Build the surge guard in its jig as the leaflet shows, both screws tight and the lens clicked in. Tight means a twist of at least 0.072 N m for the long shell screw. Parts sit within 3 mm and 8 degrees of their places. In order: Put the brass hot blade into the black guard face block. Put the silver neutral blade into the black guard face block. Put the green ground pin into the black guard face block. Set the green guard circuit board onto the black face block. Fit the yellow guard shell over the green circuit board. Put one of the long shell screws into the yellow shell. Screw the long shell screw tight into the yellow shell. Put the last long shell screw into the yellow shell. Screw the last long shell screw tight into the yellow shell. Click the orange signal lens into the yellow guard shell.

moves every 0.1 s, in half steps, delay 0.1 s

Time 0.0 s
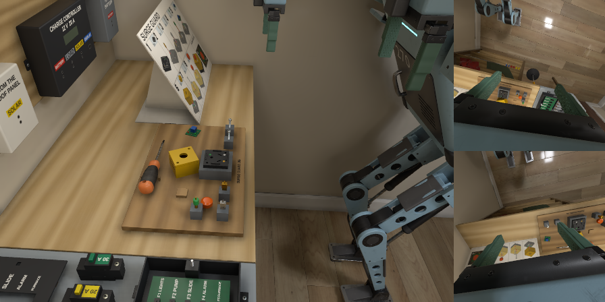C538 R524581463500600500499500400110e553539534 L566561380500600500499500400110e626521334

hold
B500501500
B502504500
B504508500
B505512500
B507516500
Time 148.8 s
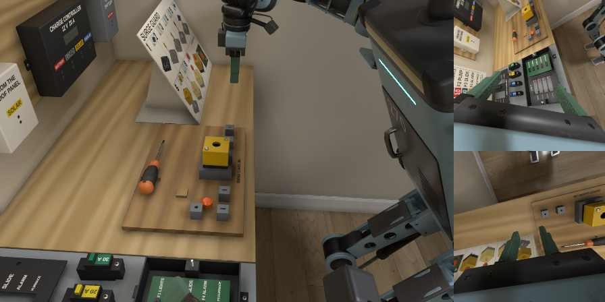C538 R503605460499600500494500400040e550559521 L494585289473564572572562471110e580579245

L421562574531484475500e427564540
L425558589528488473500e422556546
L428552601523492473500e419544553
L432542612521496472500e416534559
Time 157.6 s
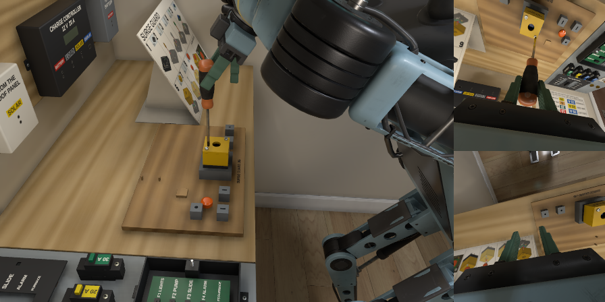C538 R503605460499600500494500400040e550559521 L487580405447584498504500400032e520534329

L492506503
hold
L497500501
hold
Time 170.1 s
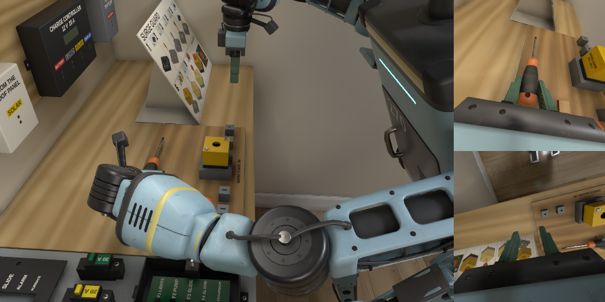C538 R503605460499600500494500400040e550559521 L453636397505559581600499494032e518595317

L500510500
hold
hold
R498502486 L502502501500500500514
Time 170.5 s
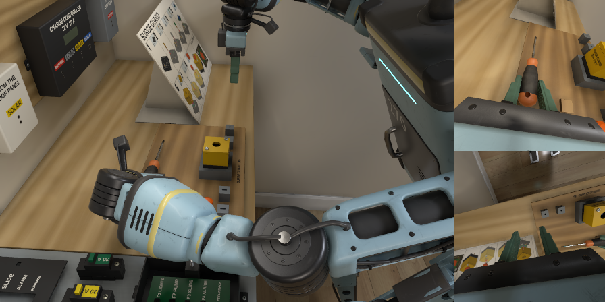C538 R503605460499600500494500400040e550559521 L453638397505559581600499494032e518596317

R493504466500502500500 L502498501
R489506447500508500500 L500482500
R486510430500516500500 L498460499e494476484
R484512414500528500500 L500442496
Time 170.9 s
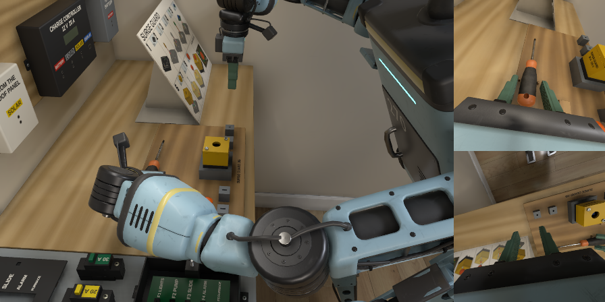C538 R501606451499600500490500401040e545558517 L454635397505559581600499494046e518595317

R483514402500538500500e435494431 L499430488
R482516400499546502500e439492426 L497420477500498500500
R482518400499554502500e443494422 L497414463
R481520401500560500500e448498417 L498416451
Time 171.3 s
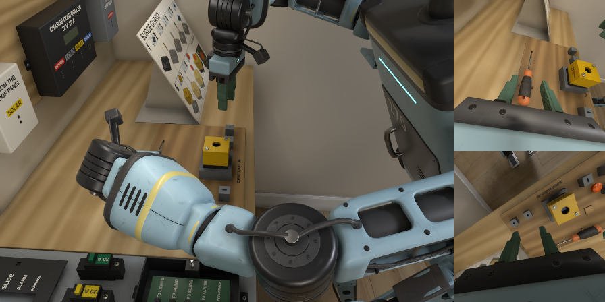C538 R497609430499600500460500408040e531557502 L453619393504559581600499495046e517588311

R481522401500564500500 L499424440
R481522401499566502500 L496428432
R483528402499568502500 L496438426
R483528402499570502500 L495442419500500500500
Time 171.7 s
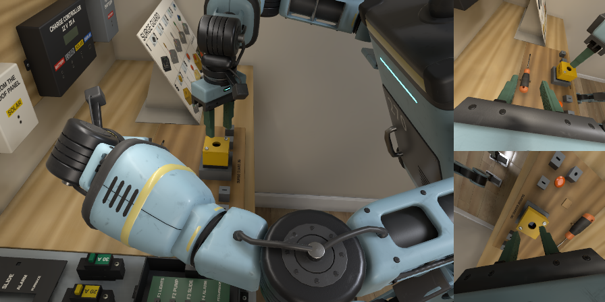C538 R493614408500600501421500439040e520558482 L453603380504559581600499495046e518580301

R482530404497572501500 L495450419
R483538407499570502500e483514407 L496464430
R484544414499564502500e488516409 L497474448
R489546438499546502500 L500486467
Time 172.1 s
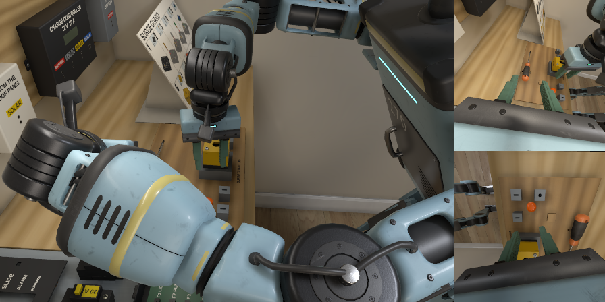C538 R489622386500600501401500487040e515561461 L452593363504559581600499495046e521575293

R492544464499526502500 L499490482
R496536485499512502500
R499524497
R500514500 L500500500
